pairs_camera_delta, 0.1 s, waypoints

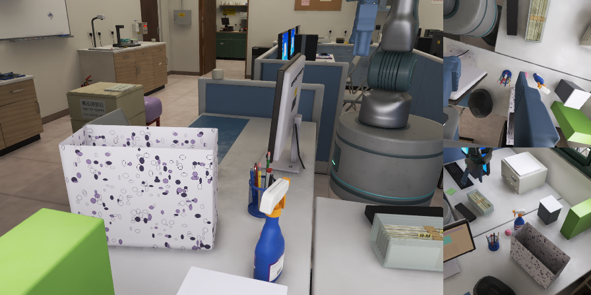R 308 -217 732, -1 93 38, -27 36 -89, 90. Camera 543, 1 -93 -37

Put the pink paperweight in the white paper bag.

position x=-42 y=+38 z=-2 rotation rx=-12.5 ry=+0.6 rz=+10.5 grip=-15
